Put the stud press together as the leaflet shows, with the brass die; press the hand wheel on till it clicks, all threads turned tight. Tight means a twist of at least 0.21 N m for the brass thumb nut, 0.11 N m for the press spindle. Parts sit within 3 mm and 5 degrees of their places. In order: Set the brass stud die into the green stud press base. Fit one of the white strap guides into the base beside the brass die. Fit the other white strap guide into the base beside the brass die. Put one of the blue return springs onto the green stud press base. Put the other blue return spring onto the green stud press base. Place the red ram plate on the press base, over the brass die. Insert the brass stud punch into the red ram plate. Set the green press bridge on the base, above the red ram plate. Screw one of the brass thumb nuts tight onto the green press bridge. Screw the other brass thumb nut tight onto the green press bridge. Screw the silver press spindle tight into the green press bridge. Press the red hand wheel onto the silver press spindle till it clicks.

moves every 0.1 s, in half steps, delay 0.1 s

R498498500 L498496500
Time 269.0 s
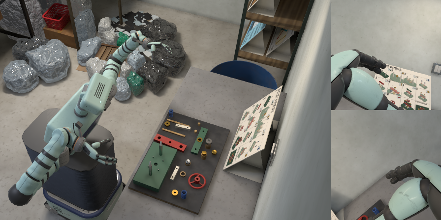C549 R449822476590528534533509406081t513490603i518589604m503590605e358848440 L499832634528527408410542485081t513510603i518411604m503411605e428891692

R496494501 L496494501
R496486501e500490500 L496488501e498490501
R493478502e493480502 L493478502e495480503
R493470502499500498500e488470505 L493470502500500498500e493470504
R493466502e488464505 L493466502e490464506
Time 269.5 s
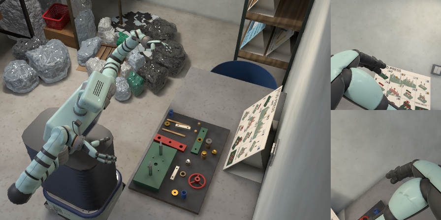C549 R449819476590528534533509406081t513490603i518589604m503590605e357846440 L498829634528526408410542485081t513510603i518411604m503411605e427888692

R496460501e488456505 L496460501e490456508
R496454501e490452506 L496454499498500500500e492448508
R496448501e501454502 L498448501e496446509
R498452500e500456502 L498452501e496448507
R498456500e493454504 L498456500e494450507
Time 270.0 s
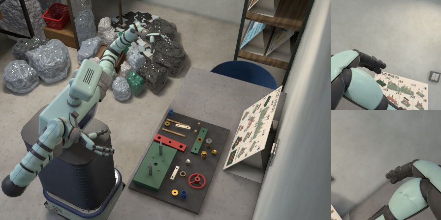C549 R448805477590528534533508406081t513490603i518589604m503590605e355831442 L498815635528525407411543485081t513510603i518411604m503411605e425873695

R496458499e490454506 L498458500e494452507
R496460499e490456506 L496458501e494452507
R498462500e493458504 L496460501e494454507
R498460500e495458505 L498460500e497454505
R498460500e493460504 L500460500e497454505
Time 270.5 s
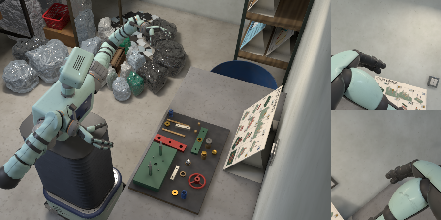C549 R448794477590528534533508406081t513490603i518589604m503590605e352819444 L498804634528525407411543485081t513510603i518411604m503411605e423860696

R498466500e493464502 L498466500e495460505
R498462500e495462503 L496462499e495458505
R498458500e497460503 L498458500e497454505
R496460499e497462503 L498460500e497456505
R498462500e495462503 L498460500e497456505
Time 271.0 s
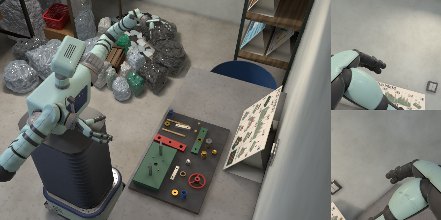C549 R448785477590528534533508406081t513490603i518589604m503590605e351810444 L498795634528525407411543485081t513510603i518411604m503411605e422850698

R498462500e497462503 L498460500e497456505
R498462500e497462503 L498460500e497456503
R498460500e497460503 L498460500e497456503
R498456500e497458503 L498456500e497454503
R498456500e497458503 L498454500e497452503
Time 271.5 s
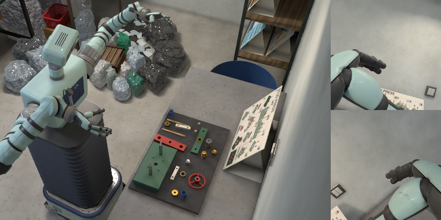C549 R448773476590528534533508406081t513490603i518589604m503590605e350797446 L498783634528525407411543485081t513510603i518411604m503411605e422836699

R498458500e495458503 L498458500e497454503
R498458500e495458503 L498458500e497454503
R498458500e497458503 L498456500502500500500e497452503
R498454500e499456504 L498454500e499450504
R499454498e499456504 L498454500e497452503
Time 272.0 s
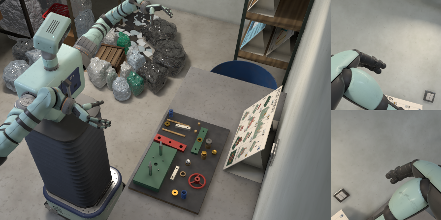C549 R448762476590528534533508406081t513490603i518589604m503590605e349785447 L498772634527526407411543486081t513510603i518411604m503411605e421822700

R499456498e497456503 L498454500e497452503
R498454500e497456503 L498454500e500452502
R498458500e499458504 L498458500e500458502
R498460500e500462502 L498460500e500460502
R498460500502500500500e500460502 L498458500e500458502
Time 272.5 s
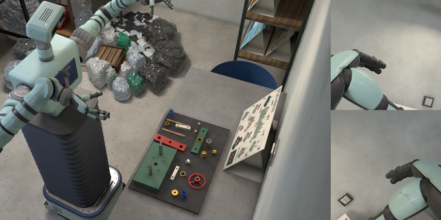C549 R449750476590528534533508406081t513490603i518589604m503590605e349773447 L498761634528526407411543486081t513510603i518411604m503411605e421810701

R499458498e500458502 L500456498e500456502
R499458498e498458501 L500456498e500456500
R498462500e498456501 L498460500e498460501
R498468500e496460501 L498468500e496464501
R498474500e498470501 L498474500e498474500
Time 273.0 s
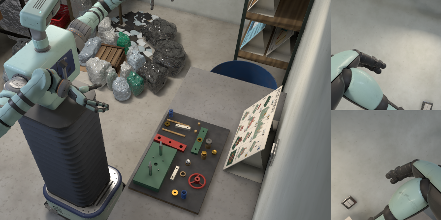C549 R449741476590528534533509406081t513490603i518589604m503590605e348764448 L499751634528526407411543485081t513510603i518411604m503411605e421801701

R498482500e500480500 L498482500e504484501
R499490498 L498488500500500502500e507494498
L499492498
hold
hold
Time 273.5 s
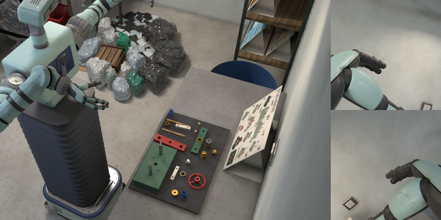C549 R449738476590528534533509406081t513490603i518589604m503590605e348760448 L499748634527526407410542485081t513510603i518411604m503411605e421797701

hold
hold
B506496500
R498496500 B516489500
B527481500
R512506476501500502500 B536475500
